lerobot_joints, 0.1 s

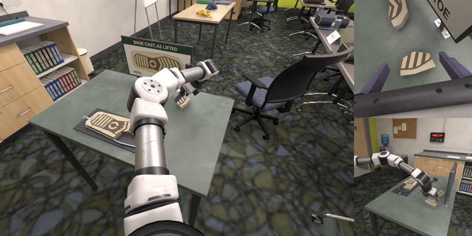R joints -7 101 112 61 104 80 -97, 942 -157 65, 42 37 -83, 65 -76 -2, 103. Torso joints 623. Base. Head -9 44. Camera 251 -13 579, 71 -11 -69, -16 -99 0
{"j1.pos": -6.7, "j2.pos": 101.0, "j3.pos": 111.7, "j4.pos": 61.2, "j5.pos": 104.1, "j6.pos": 80.3, "j7.pos": -97.4, "grip.pos": 94, "t1.pos": 623.4, "forward.pos": 0.0, "left.pos": 0.0, "turn_left.pos": 0.0, "pan.pos": -9.0, "tilt.pos": 44.0}

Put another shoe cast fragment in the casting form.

{"j1.pos": -6.6, "j2.pos": 100.8, "j3.pos": 111.8, "j4.pos": 61.0, "j5.pos": 104.2, "j6.pos": 80.2, "j7.pos": -97.6, "grip.pos": 94, "t1.pos": 623.3, "forward.pos": 0.0, "left.pos": 0.1, "turn_left.pos": 0.0, "pan.pos": -9.1, "tilt.pos": 44.0}
